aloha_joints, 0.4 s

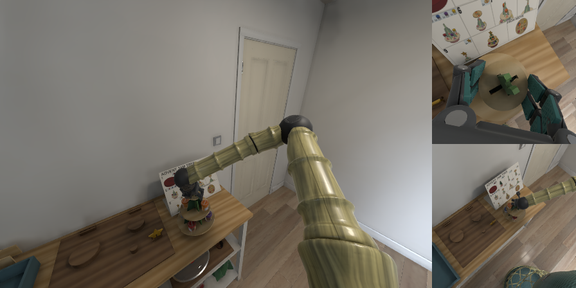R joints 117 41 50 118 -111 -73 -64, 740 -233 244, 40 -30 -86, -60 -80 0, 72. Torso joints 805. Camera 132 -44 828, 81 -43 -40, -47 -88 0
[2.045, 0.721, 0.876, 2.052, -1.941, -1.276, -1.122, 0.64, 0.805]

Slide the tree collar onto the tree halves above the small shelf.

[2.016, 0.719, 0.879, 2.045, -1.964, -1.273, -1.111, 0.56, 0.805]
